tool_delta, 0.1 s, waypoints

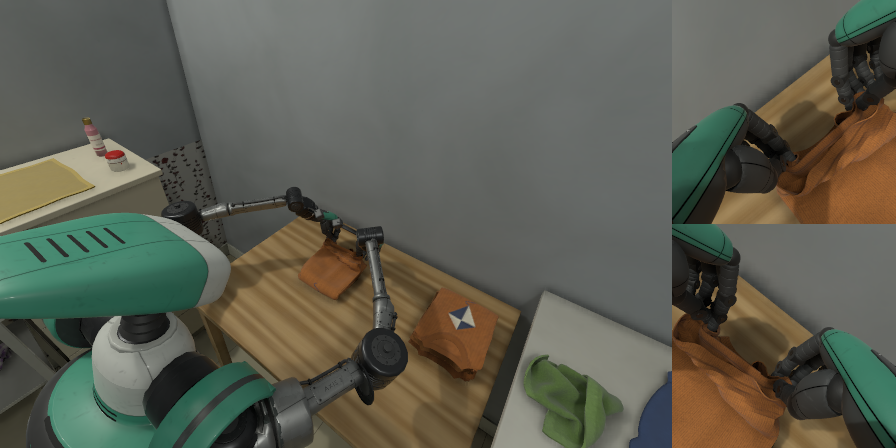R 98 750 769, -19 98 8, 40 0 92, 0, tips 17 50 121, 23 58 127, 3 53 124, -13 50 121, -27 51 110. L 5 748 840, 14 98 -16, -78 1 -62, 0, tips 11 -56 118, 19 -54 124, 3 -60 127, -13 -51 122, -28 -53 109. Base. Camera 812, 2 63 78, 100 -3 0

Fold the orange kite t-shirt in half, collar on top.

R500500500t502523486i496477490m501492496r500499500l500501500 L499499501t509483490i500517492m502516493r500499500l500501500 B501500500
